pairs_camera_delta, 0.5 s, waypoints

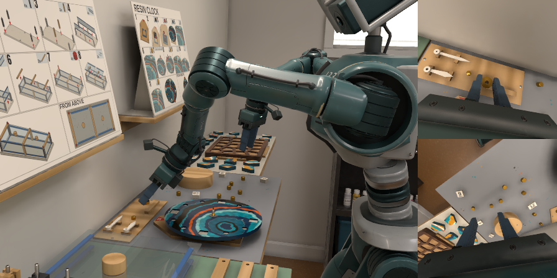R 123 21 1438, -19 93 31, -51 18 -84, 45. L -173 161 1211, -61 75 27, 16 -22 96, 24. Base. Camera 482, 2 -97 -22

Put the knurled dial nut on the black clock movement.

R: position x=+0 y=+0 z=+0 | L: position x=+92 y=-13 z=-45 rotation rx=+0.6 ry=-31.2 rz=-7.2 grip=-13 | base forward=+0 left=+0 turn_left=+0.0
